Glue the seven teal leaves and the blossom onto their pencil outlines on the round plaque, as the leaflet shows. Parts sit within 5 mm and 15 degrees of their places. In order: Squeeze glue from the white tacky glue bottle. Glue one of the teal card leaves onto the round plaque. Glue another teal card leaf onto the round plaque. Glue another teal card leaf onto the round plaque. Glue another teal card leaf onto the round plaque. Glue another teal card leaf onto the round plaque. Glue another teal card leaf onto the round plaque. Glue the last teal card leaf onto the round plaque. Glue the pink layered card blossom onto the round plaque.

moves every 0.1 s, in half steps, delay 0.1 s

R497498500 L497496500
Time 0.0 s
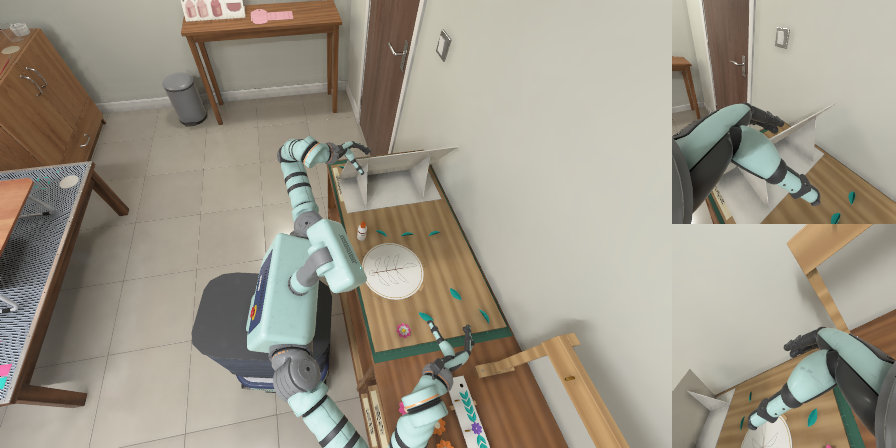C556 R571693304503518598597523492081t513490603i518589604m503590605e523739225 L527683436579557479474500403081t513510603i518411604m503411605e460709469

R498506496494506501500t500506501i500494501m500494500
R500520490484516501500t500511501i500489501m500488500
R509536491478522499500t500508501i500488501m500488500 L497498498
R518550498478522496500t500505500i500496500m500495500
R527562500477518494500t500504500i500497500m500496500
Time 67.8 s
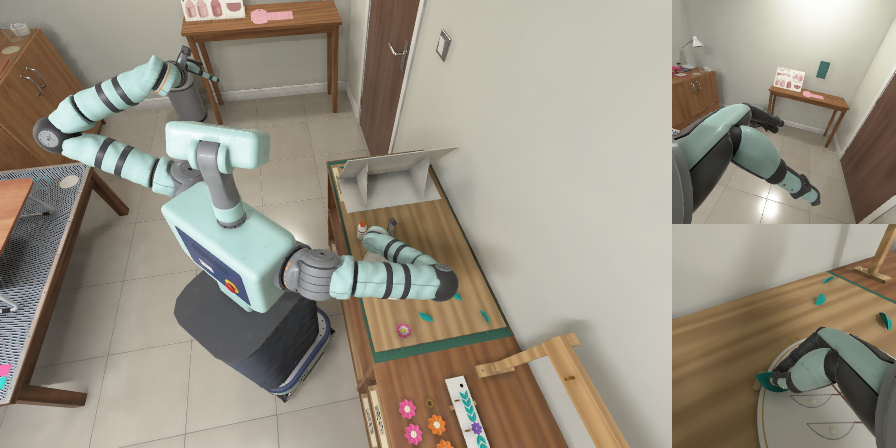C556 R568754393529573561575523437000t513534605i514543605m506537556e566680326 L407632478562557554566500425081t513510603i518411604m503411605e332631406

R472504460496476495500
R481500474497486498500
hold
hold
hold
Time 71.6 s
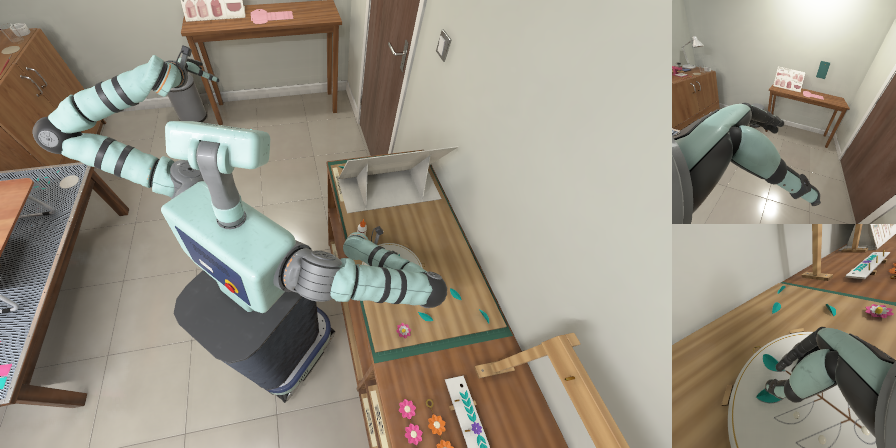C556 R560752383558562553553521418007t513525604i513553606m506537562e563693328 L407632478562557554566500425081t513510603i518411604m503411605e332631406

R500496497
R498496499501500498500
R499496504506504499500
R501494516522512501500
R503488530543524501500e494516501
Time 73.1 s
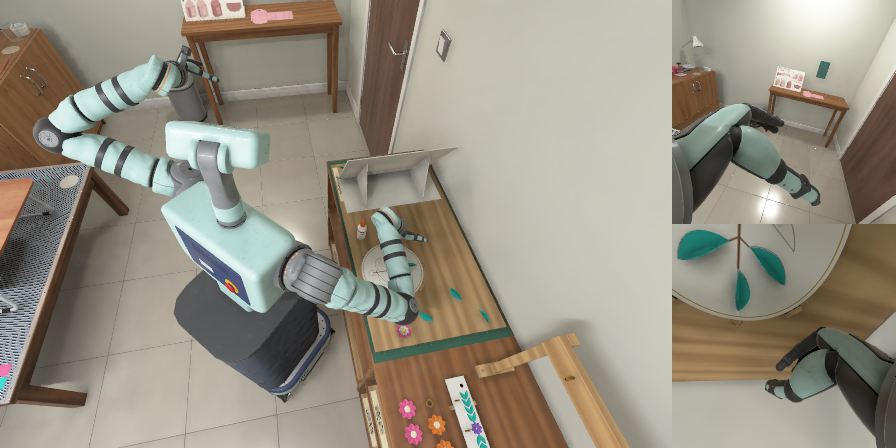C556 R585741393591525468500579562007t513525604i513553606m506537562e549718324 L407632478562557554566500425081t513510603i518411604m503411605e332631406

R586516407599608499500e452542461
R577522400584598496500e455536463
R563522398569584493500e460528466
R549520407551568490500
R534514428536550491500
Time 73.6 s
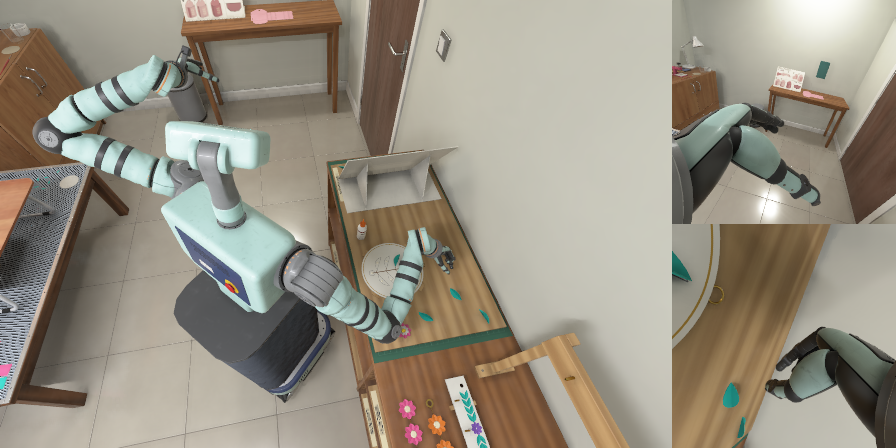C556 R605749364540570441574513566007t513525604i513553606m506537562e536730313 L407631477562557554566500425081t513510603i518411604m503411605e332631406

R518508454520530492500
R505500479508514496500
R499498494
hold
hold
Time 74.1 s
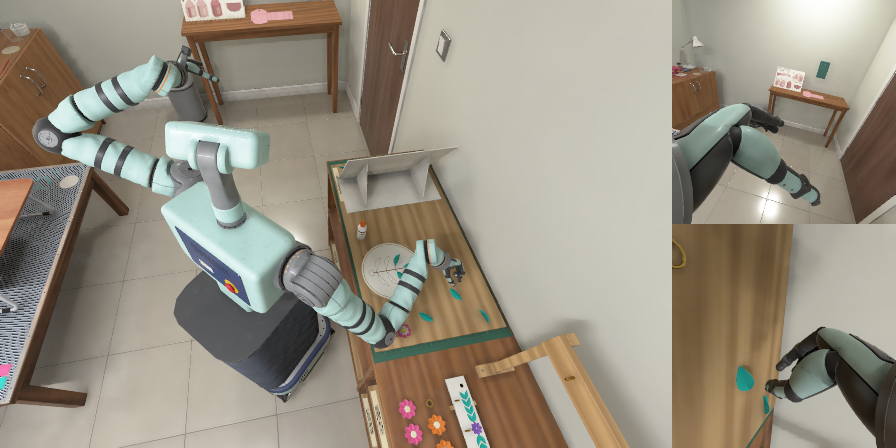C556 R608750358533575443583505555007t513525604i513553606m506537562e533731311 L407632477562557554566500425081t513510603i518411604m503411605e332631406

hold
hold
R504516491
R510536483500498500500
R510538480
R510532480501498498500
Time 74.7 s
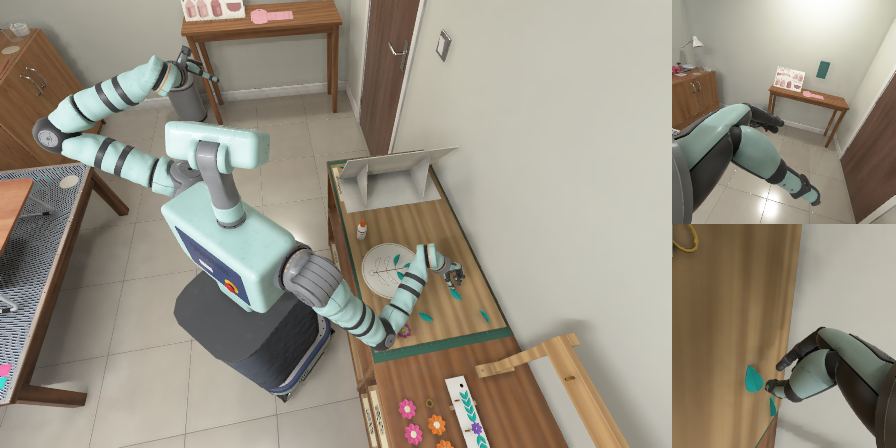C556 R609757356534575443583505556007t513525604i513553606m506537562e533731308 L407632477562557554566500425081t513510603i518411604m503411605e332631406

R507522483
R503514490
R501506496
hold
hold
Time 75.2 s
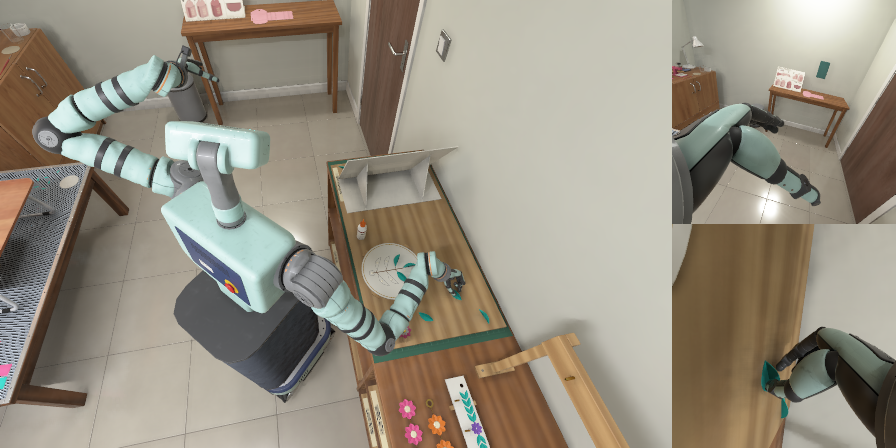C556 R611761354535575443582505557007t513525604i513553606m506537562e533730306 L407632477562557554566500425081t513510603i518411604m503411605e332631406

Rt500502500i500496500
Rt500505500i500494500
Ri501493500
Rt500505500i501493500
Rt500505500i501493499
Rt500505500
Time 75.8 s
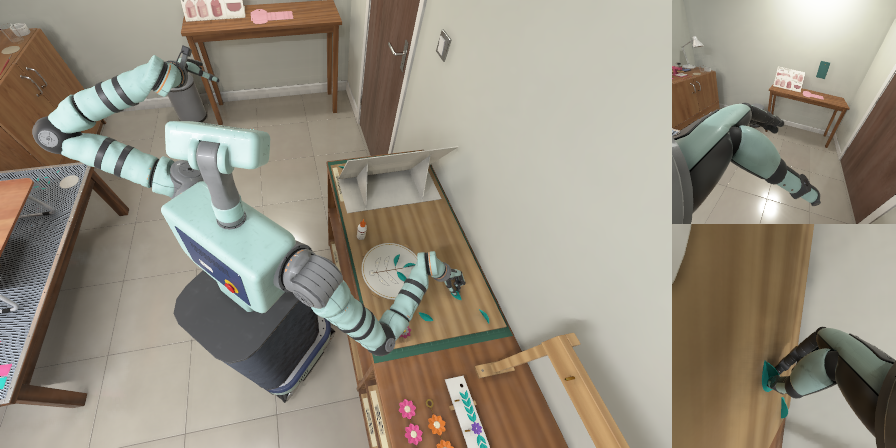C556 R611761354535575443582505557000t513531605i514545606m506537562e533730306 L407632477562557554566500425081t513510603i518411604m503411605e332631406

Rt500505500
Rt500503499i500496499
Rt500505498i501493498m500500498
Rm500500497
Rt500506498i501493498
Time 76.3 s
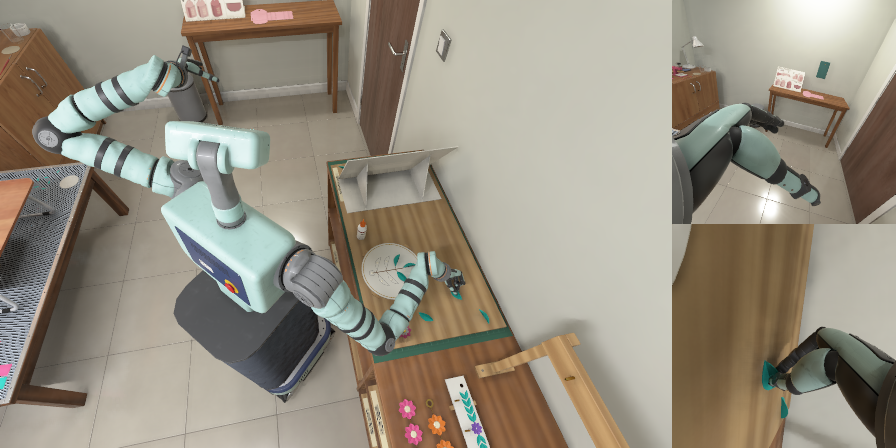C556 R611761354535575443582505557000t513533605i514542605m506537561e533730306 L407632477562557554566500425081t513510603i518411604m503411605e332631406

R497494498t501507498m500500497
R486480502497498498500
R470468508493498495500m500500497
R438468515489496492500
R409472521484492488500e460526498
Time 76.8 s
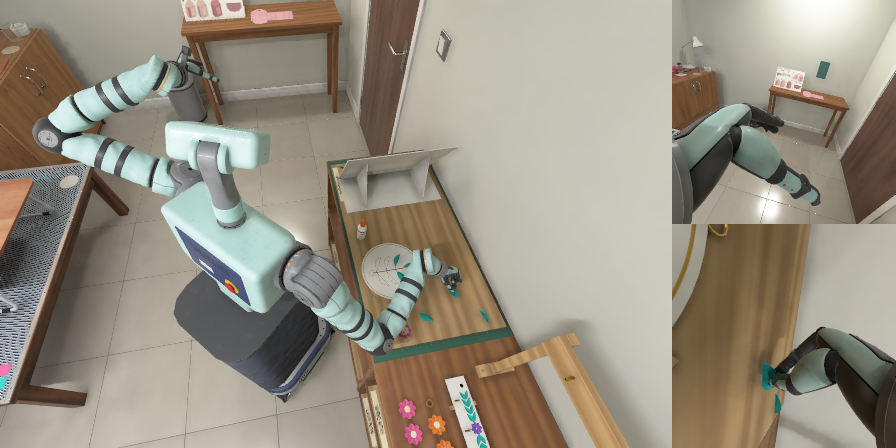C556 R606757355538572441582504558000t513532605i514541605m506537557e531731306 L407632477562557554566500425081t513510603i518411604m503411605e332631406

R396478524484492488500e453528501
R394484525487494493500e448530507
R394490525496494499500
R395496526502496504500
R399502528509498509500
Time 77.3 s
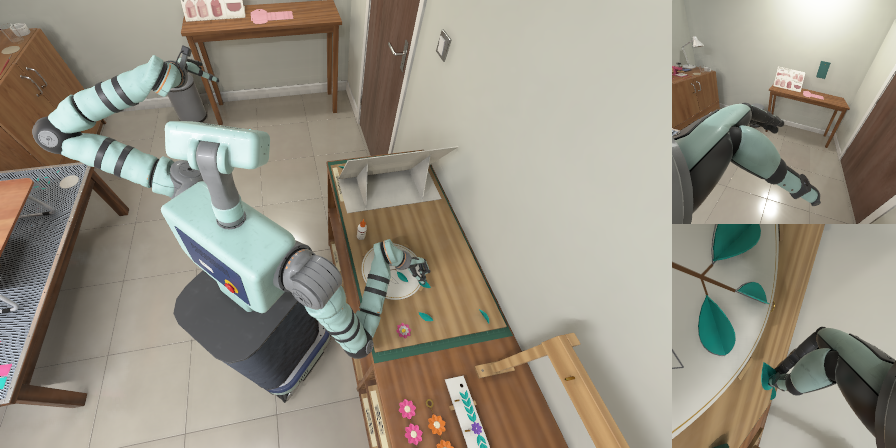C556 R578752361546564439577505563000t513532605i514541605m506537556e518739306 L407632477562557554566500425081t513510603i518411604m503411605e332631406

R403506532513500512500e435524522
R419508528513500512500e447516519
R439510520512502511500
R467506511
hold
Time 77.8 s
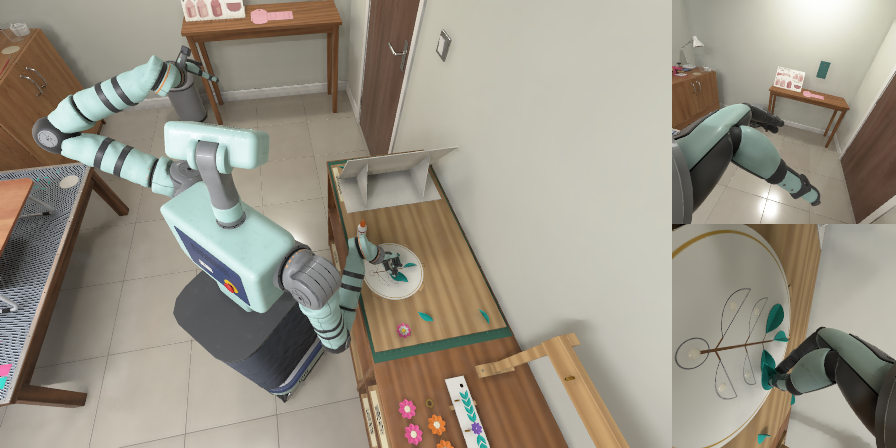C556 R556755369540574446577505564000t513532605i514541605m506537556e502744311 L407632478562557554566500425081t513510603i518411604m503411605e332630406

R500500500
hold
hold
hold
R501510498500502503500
R502522497499506504500
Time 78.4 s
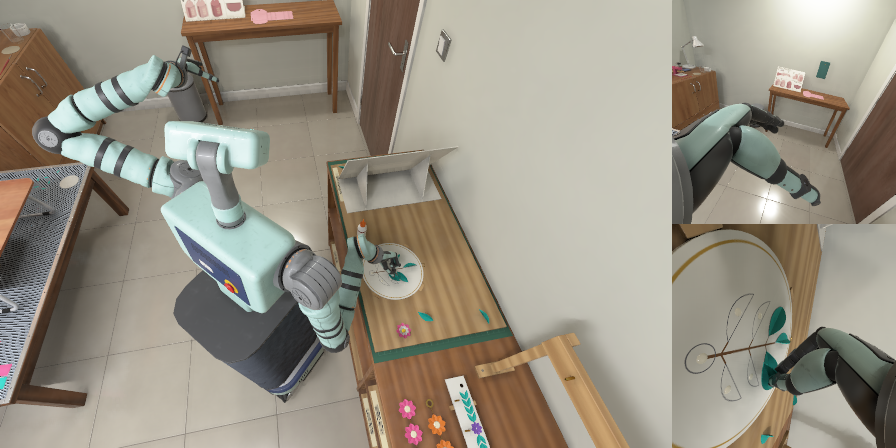C556 R556755369540574446577505564000t513532605i514541605m506537556e501745312 L407632477562557554566500425081t513510603i518411604m503411605e332631406

R502522497499506502500
R503514500499504502500t501506498i500497499
R501506498t500502500i500499500
Rt500499500i500501500
Rt500498500i500501500
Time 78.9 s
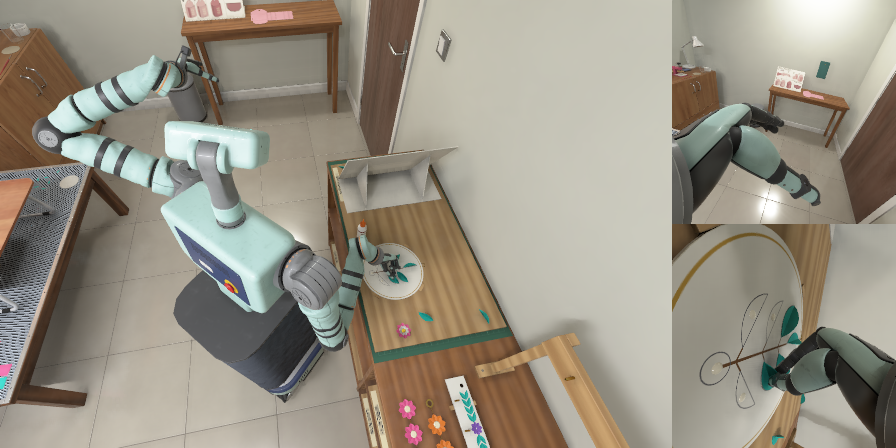C556 R556760369536575444579508560000t513532605i514542605m506537556e500745312 L407632478562557554566500425081t513510603i518411604m503411605e332631406

Rt500498500i500501501
Rt500497500i499502501
Rt500495500i499506501m500500501
Rt501493500i499510500m500500503
Rt500496499i499508499m500500505
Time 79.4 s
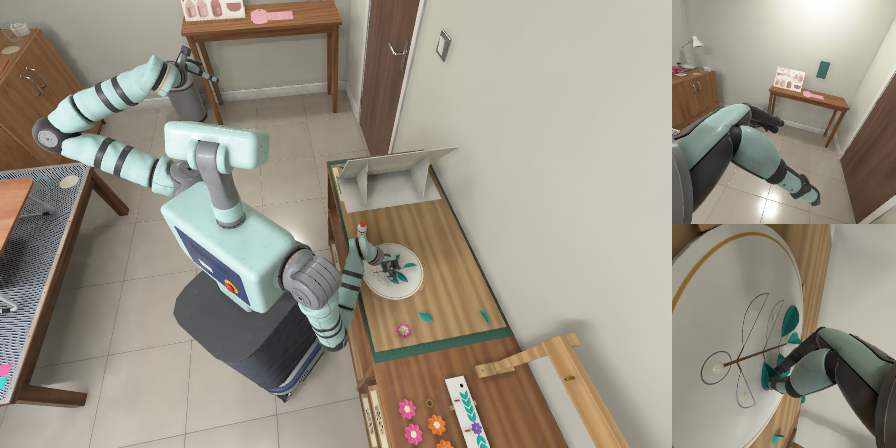C556 R556760369536575444579508561002t512527605i513547606m506537556e500745312 L407632477562557554566500425081t513510603i518411604m503411605e332631406

Rt500499499m500500502
Rm500500502
Rt500501500m500500502
hold
hold
R499474509
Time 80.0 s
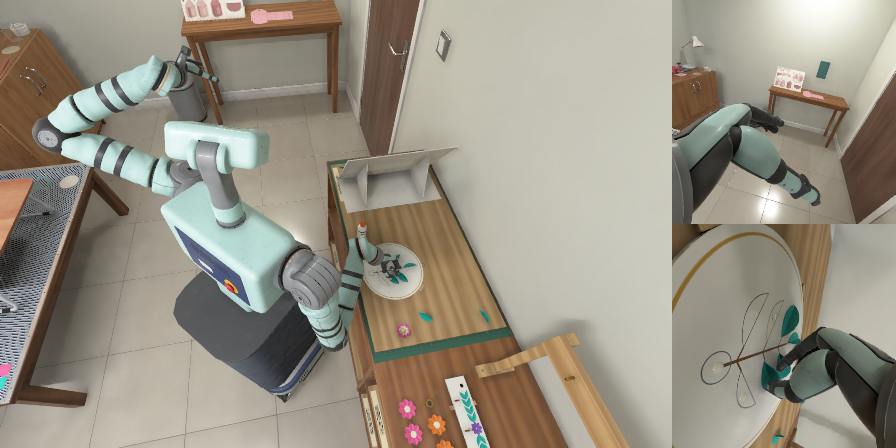C556 R556760369536575444579508561007t513525604i513553605m506537562e500745312 L407632477562557554566500425081t513510603i518411604m503411605e332631406

R503454512502502497500e513502527
R538466498508504489500e541492490
R578486477515504479500
R596492463522506476500
R596488456526510477500
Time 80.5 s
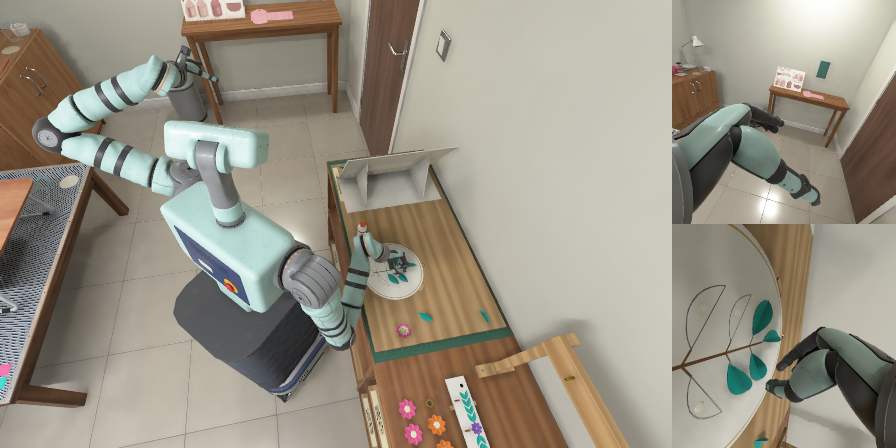C556 R565754369541575447581497559007t513526604i513553605m506537562e507743311 L406632478562557554566500425081t513510603i518411604m503411605e332631406

R593484449530512482500e540468440
R590480446532514486500e535466444
R586480446533514492500e527470453
R582480443534514497500e522470459
R579484441533512502500
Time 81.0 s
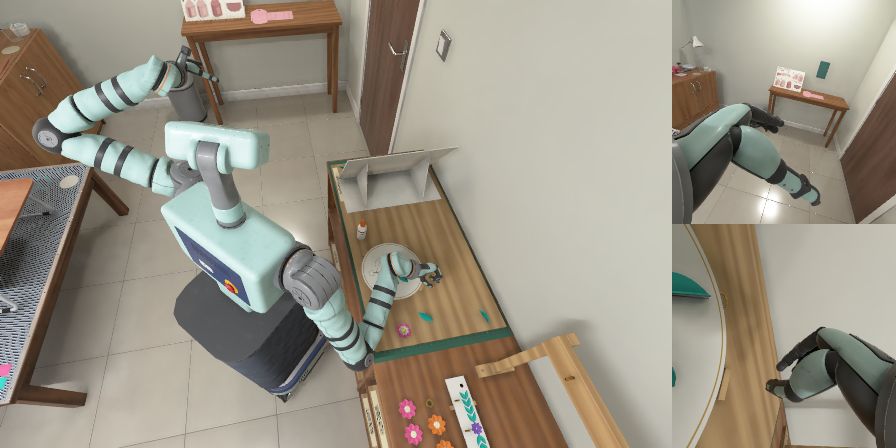C556 R590751356546581464585471544007t513526604i513553605m506537562e518735296 L407632477562557554566500425081t513510603i518411604m503411605e332631406

R578486440534510504500
R575490440537508507500
R572494441536508508500
R573498439535506510500e523464467
R570502440535504510500e526460467
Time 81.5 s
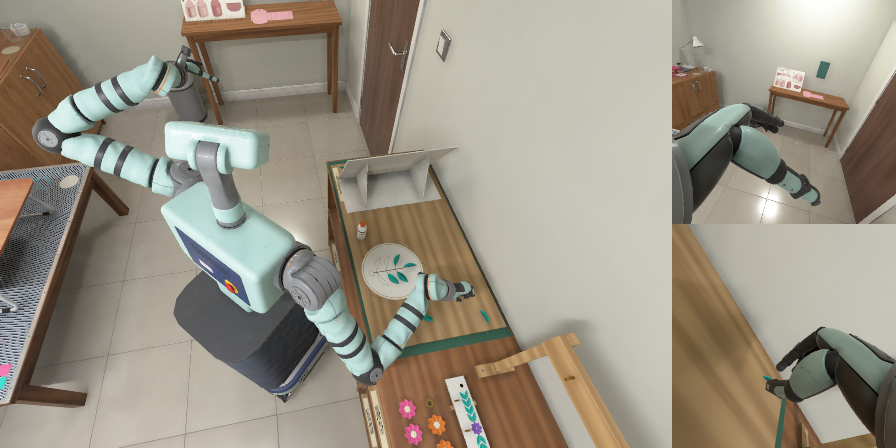C556 R613749340537592490591466523007t513526604i513553605m506537562e524725285 L407632477562557554566500425081t513510603i518411604m503411605e332631406

R560504447530502509500
R548504458523502506500
R526502474512502504500
R507498490
hold
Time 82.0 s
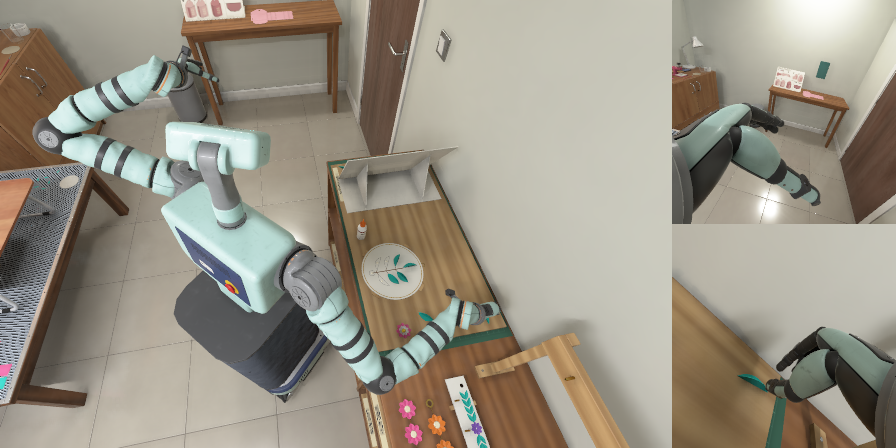C556 R626750330531595509594468514007t513526604i513553605m506537562e529719282 L407631477562557554566500425081t513510603i518411604m503411605e332631406

hold
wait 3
R499496502
hold
hold
hold
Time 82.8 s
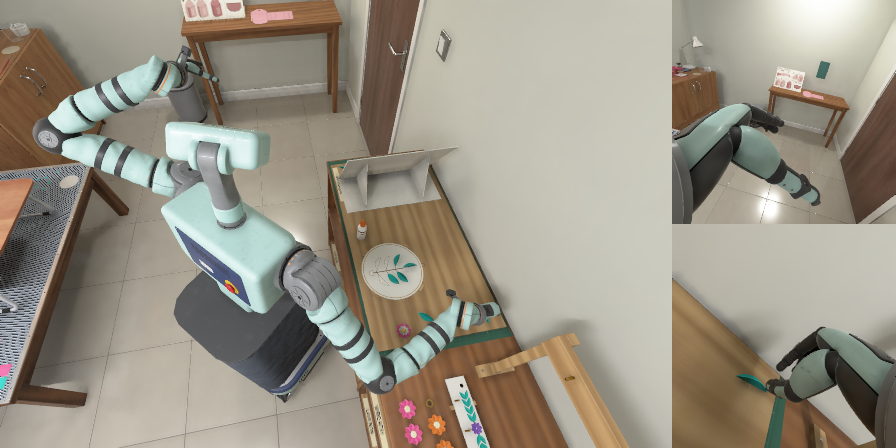C556 R626750330531595509594468514007t513526604i513553605m506537562e529719282 L407631477562557554566500425081t513510603i518411604m503411605e332631406

R505516503501494498500
R513536507501490498500
R514538505500488500500
R512530504498488499500
R508524503498492499500
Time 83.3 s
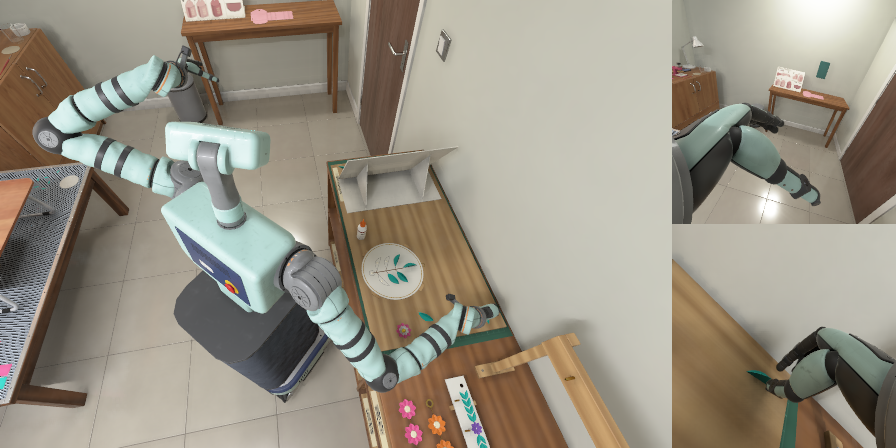C556 R628757331531595511592468521007t513526604i513553605m506537562e530719283 L407631477562557554566500425081t513510603i518411604m503411605e332631406

R503516502500494500500
hold
R500500500
R500500500
Rt500501500i500498500
Rt500503500i500496500
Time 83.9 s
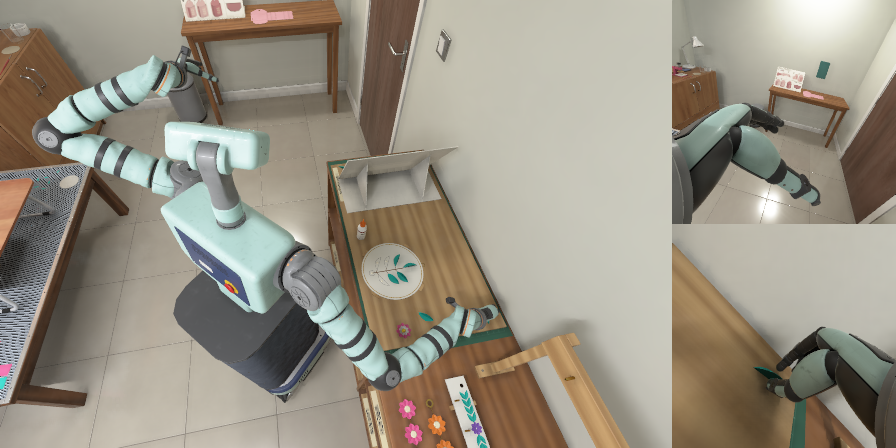C556 R629760332531594512591467525006t513527604i513553605m506537562e532718284 L407632477562557554566500425081t513510603i518411604m503411605e332631406

hold
Rt500503500i501496500
Rt500503500i501496500
Ri501496500
Rt500503500i500496500
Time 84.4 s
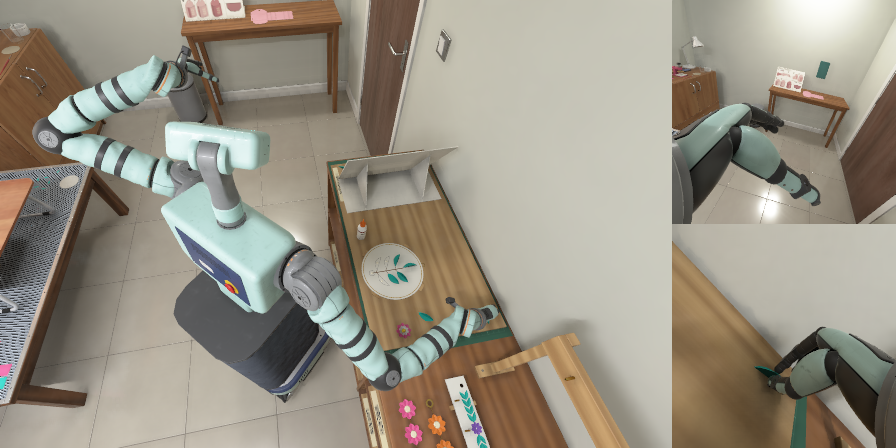C556 R629761332530595512591468525000t513531604i514548605m506537562e532718284 L407631477562557554566500425081t513510603i518411604m503411605e332631406

Ri500496500
Rt500503501i500496500
Rt500503501
Rt500502499i501497499
Rt500504498i501494498m500500498
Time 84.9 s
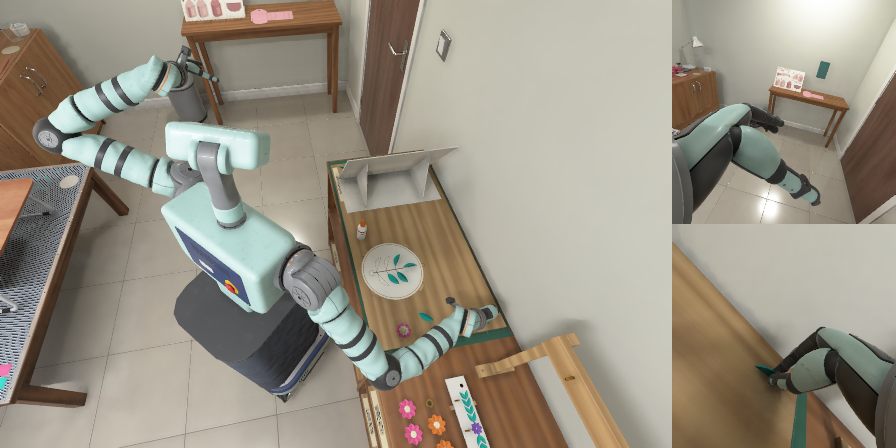C556 R629761332530594512591467525000t513533605i514545606m506537562e532718284 L407631477562557554566500425081t513510603i518411604m503411605e332631406

Rm500500497
Rt500507498i501493498
Rm500500497
hold
Rt501506498m500500497
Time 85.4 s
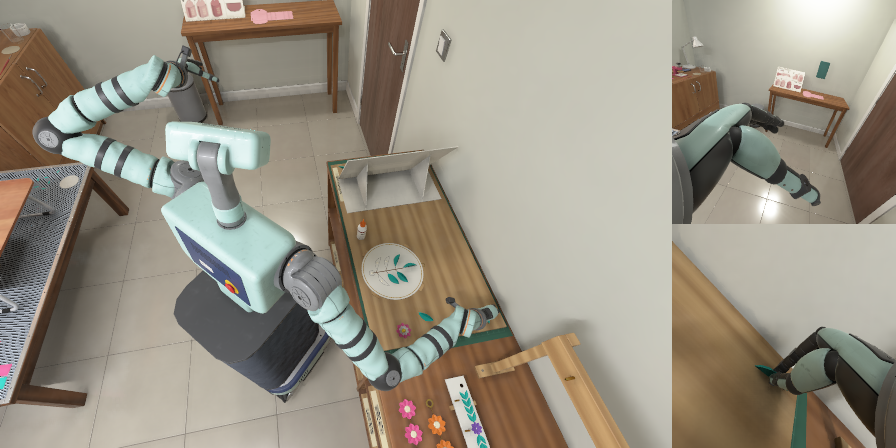C556 R629761332530594512591467525000t513534605i514543605m506537558e532718284 L407631477562557554566500425081t513510603i518411604m503411605e332631406

R499496502501498498500
R493484507502494497500
R485472514503488495500
R476476527507480493500
R467484536511472491500
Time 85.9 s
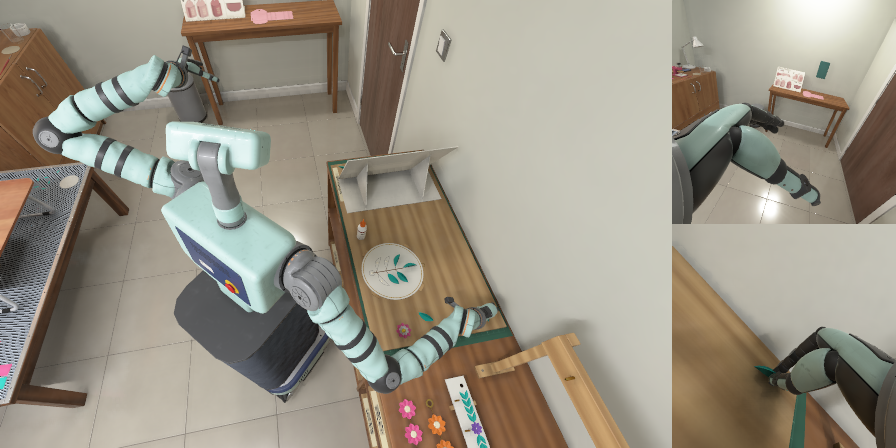C556 R628758333532594515589465529000t513533605i514543605m506537556e531716281 L407631477562557554566500425081t513510603i518411604m503411605e332631406

R466486537513466489500
R466488537513466489500
R467488536514466490500
R467486536513466492500
R467486533512466494500
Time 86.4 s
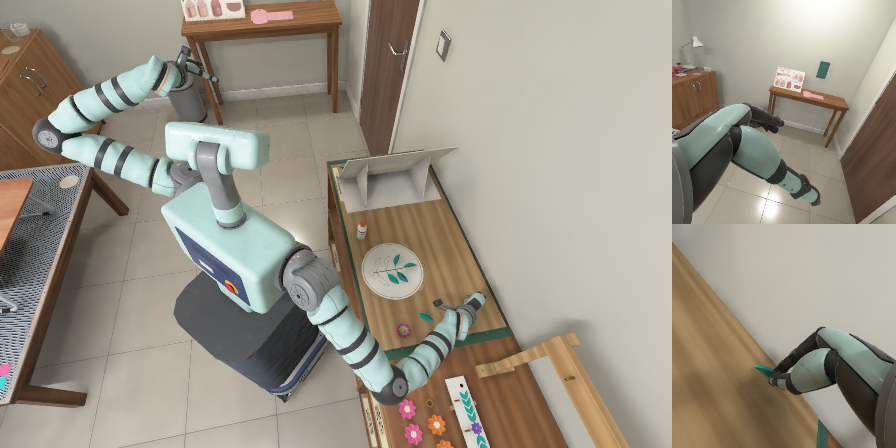C556 R618754345533587536572452550000t513533605i514543605m506537556e535701273 L407631477562557554566500425081t513510603i518411604m503411605e332631406

R467486533512464494500
R466486530512464497500
R466486530512464497500
R465486529511464498500
R466486527508464499500
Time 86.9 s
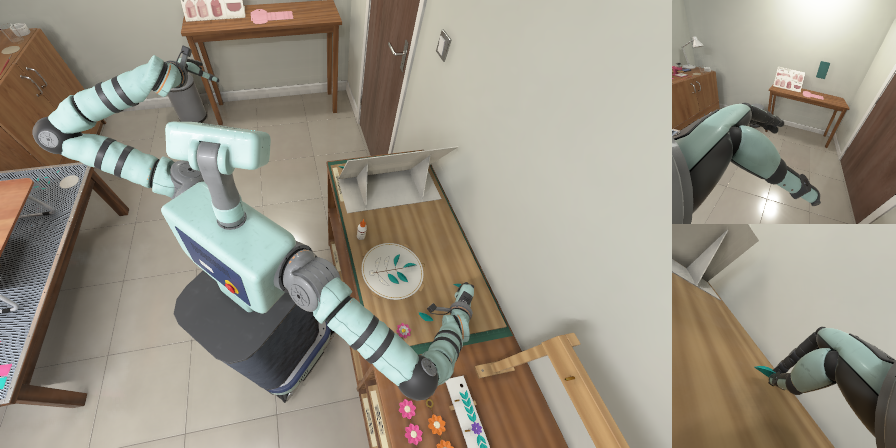C556 R610752353524581553553443563000t513533605i514543605m506537556e545686277 L407631477562557554566500425081t513510603i518411604m503411605e332631406

R465486529508462499500
R463488528508462499500
R463490528507462500500
R463490528506462502500
R460492528503464502500
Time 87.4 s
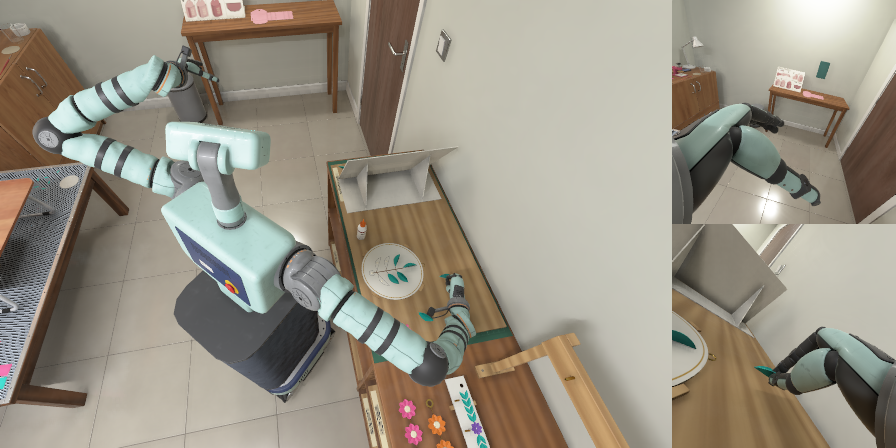C556 R599749362502576565525437573000t513533605i514543605m506537556e551683284 L407631477562557554566500425081t513510603i518411604m503411605e332631406

R459494527502464501500
R459494527503462500500t502507498i501495498
R460494525502462501500
R460496525500462500500
R458498524498464499500
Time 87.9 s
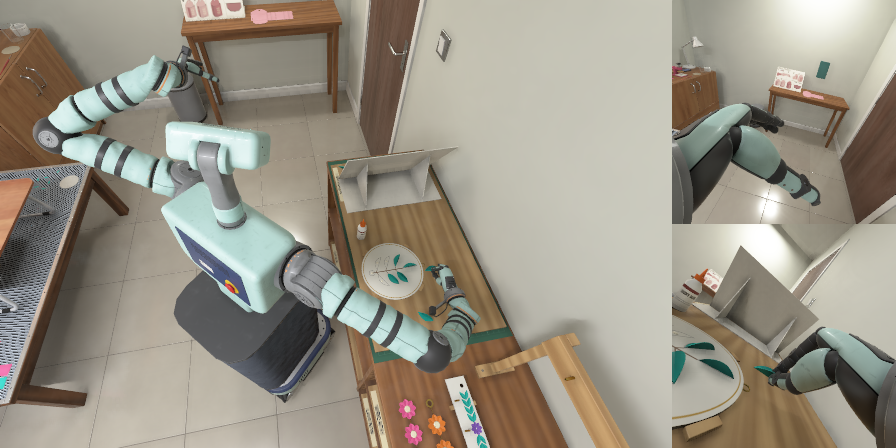C556 R588749369481575564502435576000t513533605i515542605m506537556e554685290 L407631477562557554566500425081t513510603i518411604m503411605e332631406

R456498523496464499500
R455498525495464497500
R454500523493464495500
R453502521493464495500
R456504520493464493500
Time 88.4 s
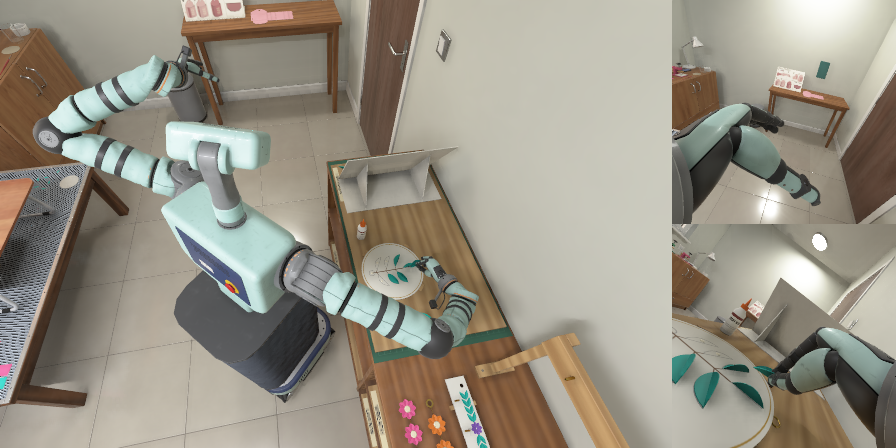C556 R574750376462578549472439574000t513533605i515541605m506537556e558688299 L407632477562557554566500425081t513510603i518411604m503411605e332631406

R456504520491464491500
R456504520493466490500
R458504517492468487500
R460504515490468486500
R461504516492468484500
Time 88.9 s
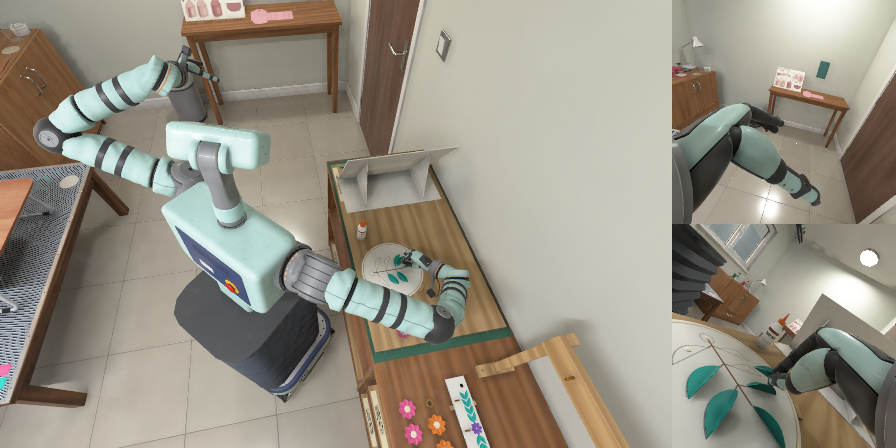C556 R563752380457585530443449564000t513533605i515541605m506537556e561687307 L407632477562557554566500425081t513510603i518411604m503411605e332631406

R464504516494468484500
R468504514494470481500
R475502511495470479500
R479500509498472479500
R487498505499484487500
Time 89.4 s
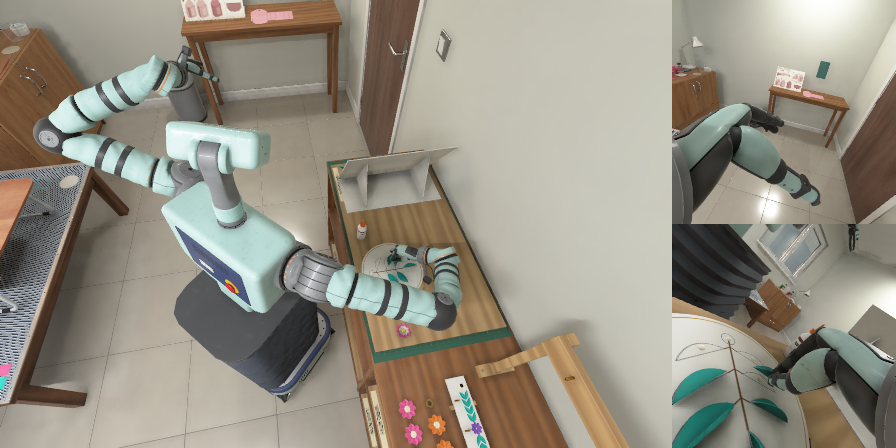C556 R555755384467593514419464546000t513533605i515541605m506537556e563686314 L407632477562557554566500425081t513510603i518411604m503411605e332631406

hold
hold
R498498499500500500500
R498500499
R497510500498504496500
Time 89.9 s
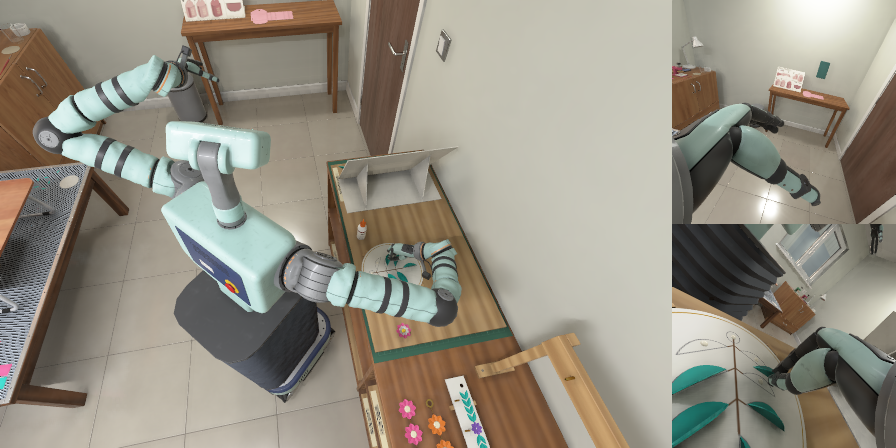C556 R554755384470595512415467542000t513533605i515542605m506537556e564686314 L407631477562557554566500425081t513510603i518411604m503411605e332631406

R496522499495508494500
R496522499496506495500
R498514499498504496500t501506498i500498499
R498506499t500502500i500499500
Rt500499500i500501500
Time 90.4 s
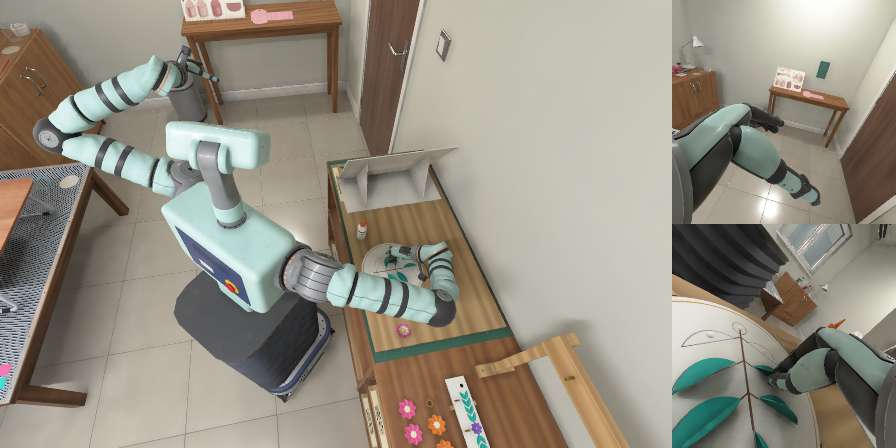C556 R553760384474596510416472547000t513532605i514542605m506537556e563687314 L407631477562557554566500425081t513510603i518411604m503411605e332631406

Rt500499500i500501500
Rt500498500i500502501
Rt501497500i500503501
Rt500493500i499508501m500500501
Rt500488500i498515500m500500504
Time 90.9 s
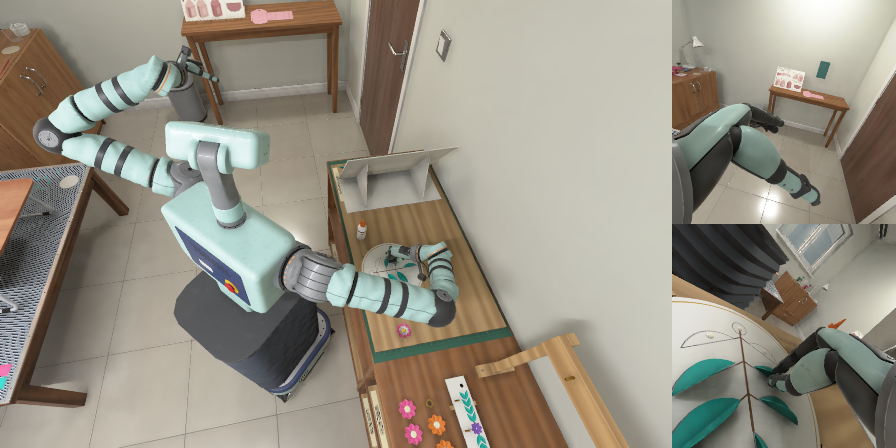C556 R553760385474596510416472547000t513531604i514545606m506537556e563687314 L407632478562557554566500425081t513510603i518411604m503411605e332631406

Rt500486500i498511499m500500505
Rt499486500i499505499m500500504
Rt499487500
Rt499489501i500499500m499500502
Rt499490501
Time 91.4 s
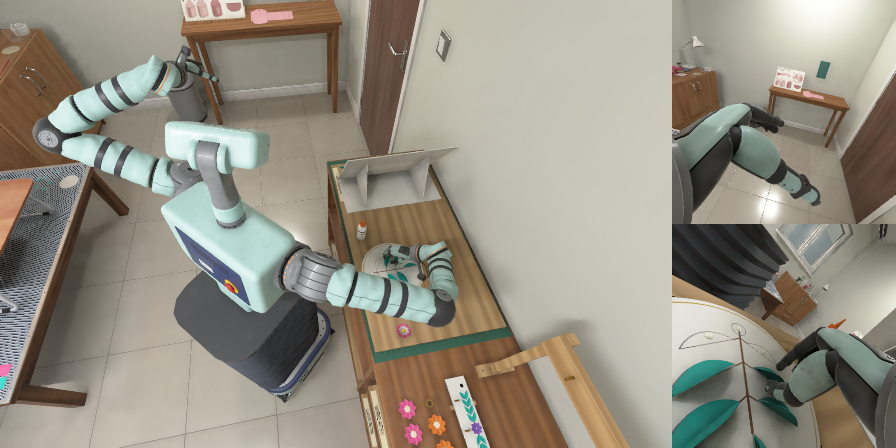C556 R553760385474596510416472547010t513522603i513554606m505537562e563687314 L407632478562557554566500425081t513510603i518411604m503411605e332631406

Rt499491502
Rt499491502
hold
Rt499491502
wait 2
Rt499491502
R502502497
R506486495t498491502
R510462493t498491502
R513462492508508503500t500500501
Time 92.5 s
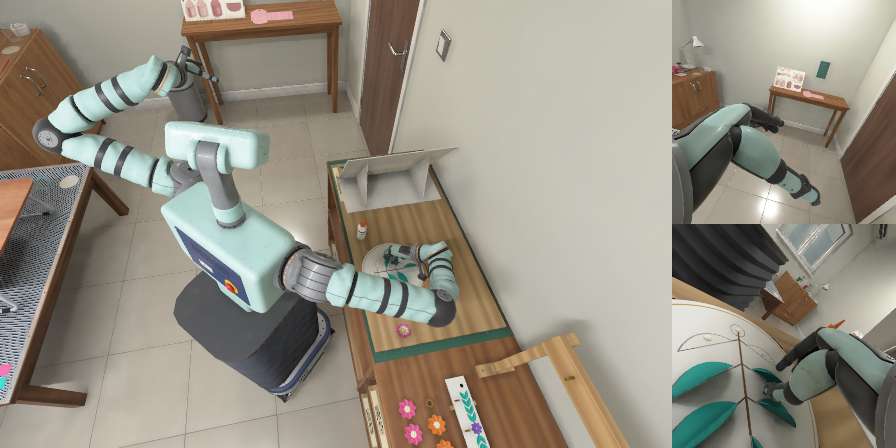C556 R554758384474596510416473547015t512517605i513553606m505537562e563686313 L407632478562557554566500425081t513510603i518411604m503411605e332631406

R517482490516518504500t501508499
R517496487522524504500t501511499
R516498484523528502500
R514498483524528500500t500505499
R514498483524528497500
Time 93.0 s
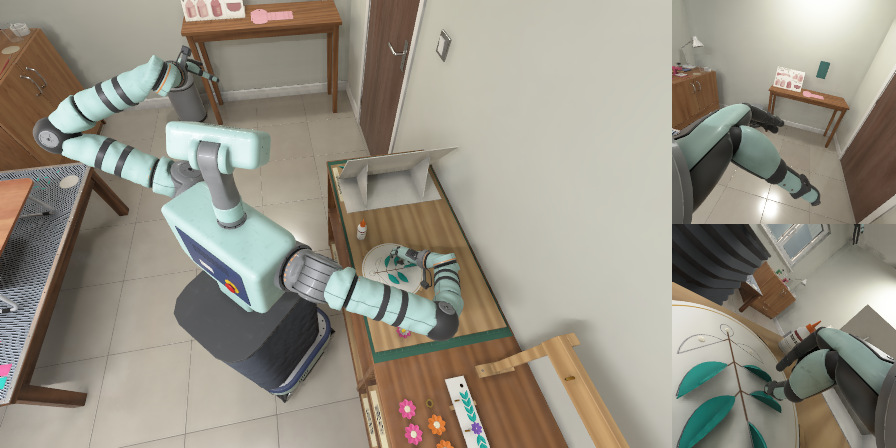C556 R559754382476592531428462557008t513524605i513553606m505537562e560684301 L407631477562557554566500425081t513510603i518411604m503411605e332631406

R513498482522528496500
R511496481520528492500
R510496480520530490500
R509496477517530487500
R507496476513530485500
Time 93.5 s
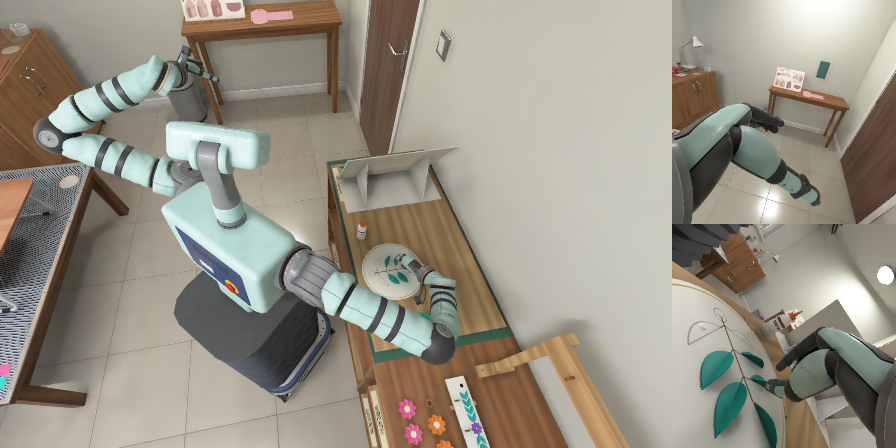C556 R563754377494585553442454567007t513526604i513553606m505537562e554682288 L407632477562557554566500425081t513510603i518411604m503411605e332631406

R507496476512530484500
R507496473508530481500
R505498472504530481500
R505498472500532483500
R505498472497532483500
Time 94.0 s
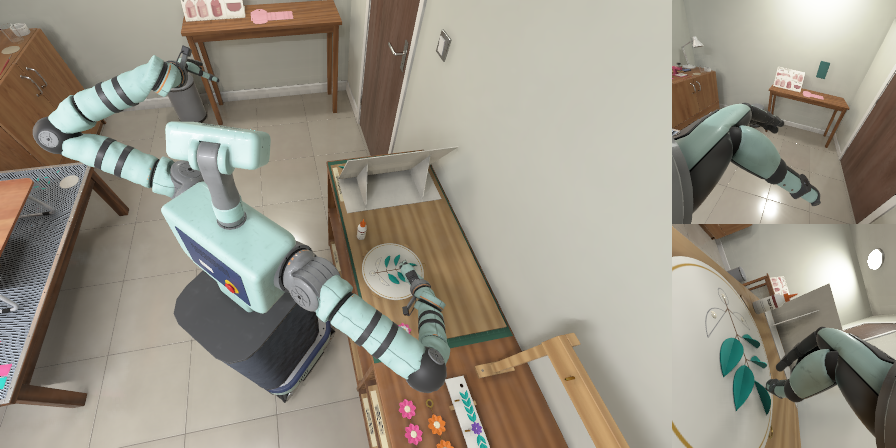C556 R567753370523579556456457579007t513526604i513553606m505537562e544682275 L407631477562557554566500425081t513510603i518411604m503411605e332631406

R505498472496532482500
R505500472493532483500
R505500472490532486500
R507500473489532487500
R507500470487532488500
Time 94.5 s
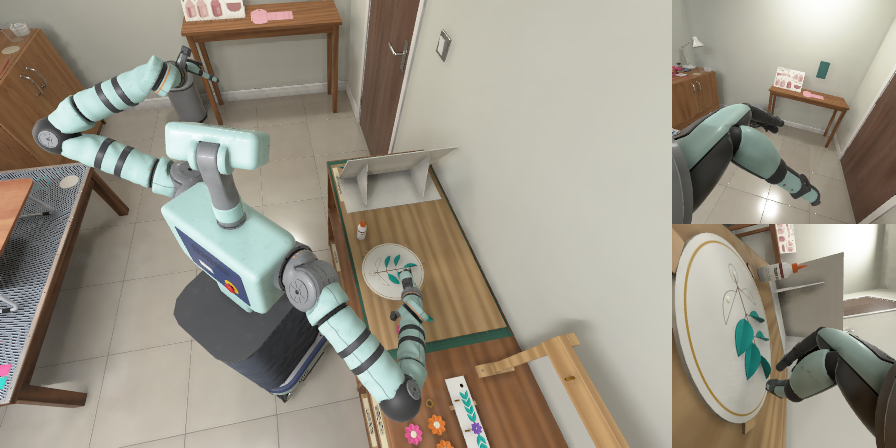C556 R569753363548577542474467591007t513526604i513553606m505537562e533689266 L407631477562557554566500425081t513510603i518411604m503411605e332631406

R507500470485532490500
R505500472486532492500
R505500472485532494500
R505500472484534496500
R507498470485534497500
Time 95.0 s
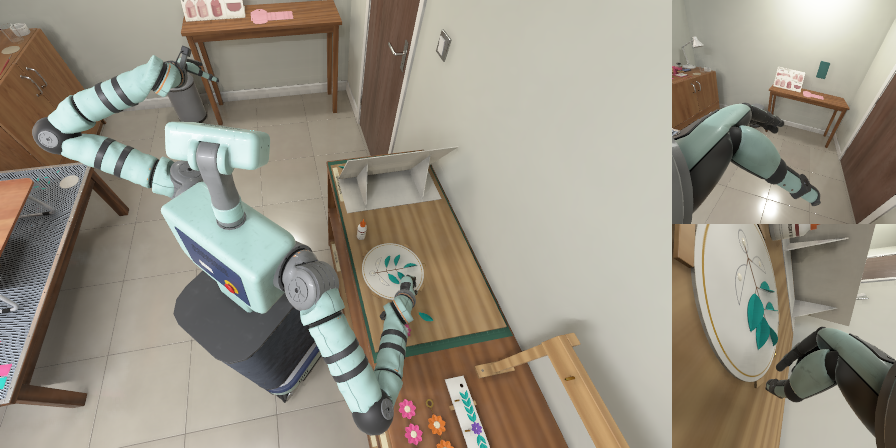C556 R572754353563577511504483598007t513526604i513553606m505537562e517701261 L407631477562557554566500425081t513510603i518411604m503411605e332631406

R508496471485532497500e465542507
R508498471486534500500e472542512
R507496470484534501500
R507494470484534501500
R507492470486534502500
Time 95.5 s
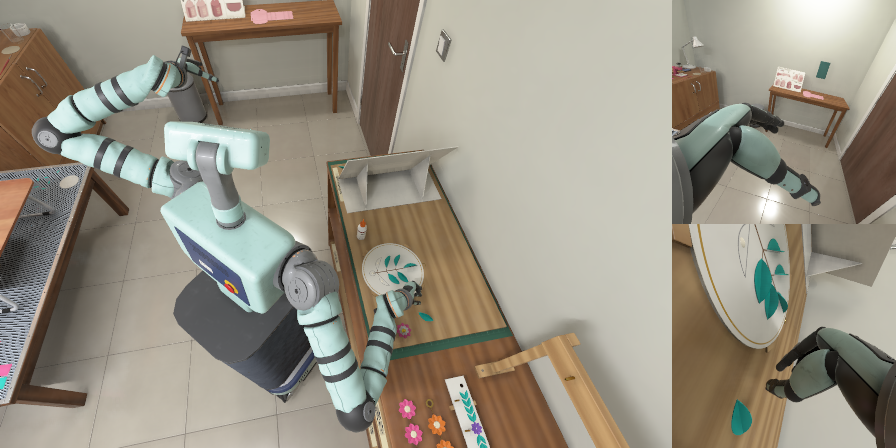C556 R574754344563576483532495595007t513526604i513553606m505537562e512709263 L407631477562557554566500425081t513510603i518411604m503411605e332631406

R507490470488534503500
R504492478490524503500
hold
hold
hold
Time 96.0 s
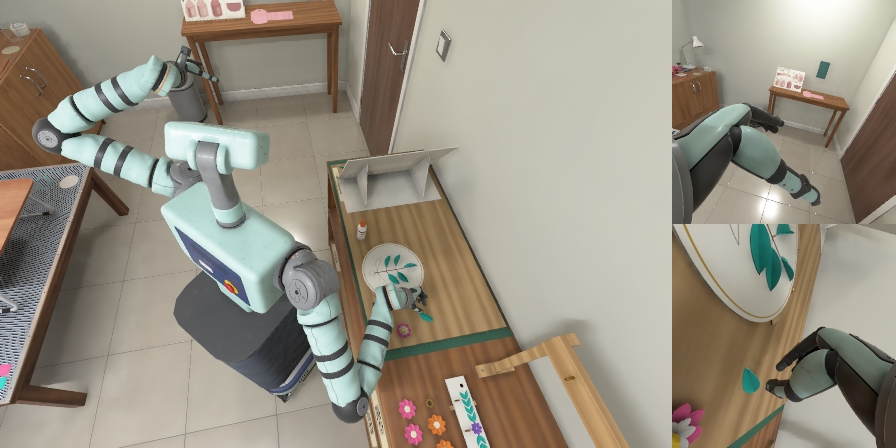C556 R575753337555575462553505585007t513526604i513553606m505537562e509716267 L407631477562557554566500425081t513510603i518411604m503411605e332631406

hold
R513518492
R525538486
R525538486
R518526488500498500500
